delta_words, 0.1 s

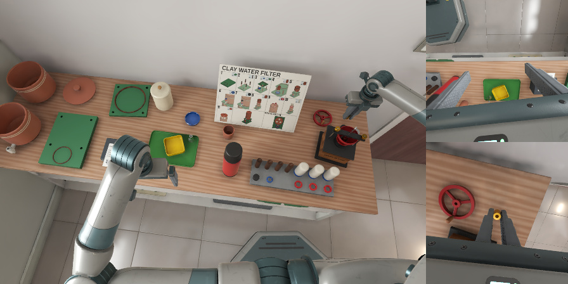R 628 1085 603, 0 100 -1, 100 0 -7, 16. L -190 833 221, 0 100 0, -100 0 -1, 128. Base. Camera 1827, 0 92 40, 100 0 0

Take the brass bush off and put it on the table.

R left 1 down 25 tipaway 0 close 16 L right 0 B500500500
